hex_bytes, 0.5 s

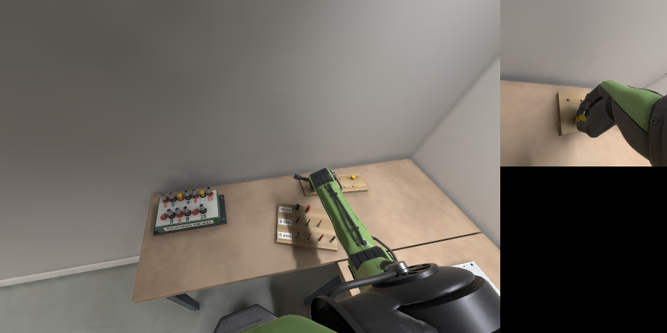R 280 712 499, 2 100 3, 49 -3 87, 7, tips 15 36 123, 24 58 125, 6 59 125, -10 40 62. Base. Head -17 49. Camera 755, 0 75 66, 100 0 0

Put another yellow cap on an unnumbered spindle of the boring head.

8E681A43A7F47FD8DEFFF8008008008008008008008008008008017DD800800800800800
